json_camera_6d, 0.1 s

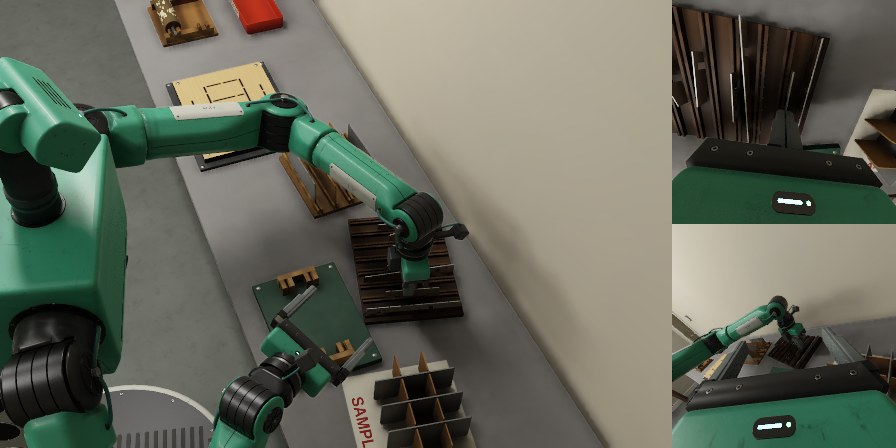R 2 150 1351, 59 -53 61, 74 66 -14, 110. L 142 126 1693, -2 67 75, 10 74 -66, 1. Base. Camera 1399, 1 -67 -75
{"right": {"position": [0.002, 0.150, 1.351], "rotation": [0.329, -0.534, -0.778, 0.740, 0.658, -0.139], "gripper": 0.110}, "left": {"position": [0.142, 0.126, 1.693], "rotation": [0.995, -0.065, 0.078, 0.100, 0.743, -0.662], "gripper": 0.001}, "base": [0.000, 0.000, 0.000]}

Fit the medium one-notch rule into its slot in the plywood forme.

{"right": {"position": [0.002, 0.150, 1.351], "rotation": [0.328, -0.535, -0.779, 0.741, 0.657, -0.140], "gripper": 0.110}, "left": {"position": [0.141, 0.097, 1.661], "rotation": [0.999, -0.027, 0.047, 0.051, 0.746, -0.663], "gripper": 0.000}, "base": [0.000, 0.000, 0.000]}
